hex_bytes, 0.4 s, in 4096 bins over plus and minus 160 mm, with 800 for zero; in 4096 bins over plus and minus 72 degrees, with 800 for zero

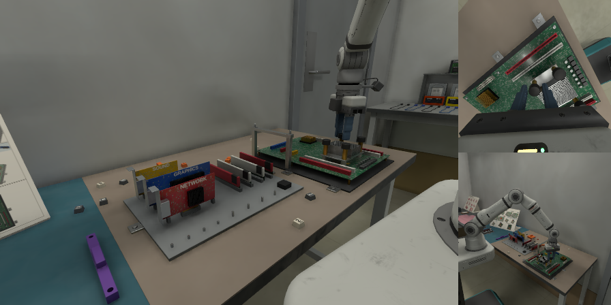R 349 191 712, 0 100 0, 13 0 -99, 30. Base. Camera 268, -1 32 95, 100 3 0

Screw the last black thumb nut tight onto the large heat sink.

8057FA8027FF7FD267BAD800800800
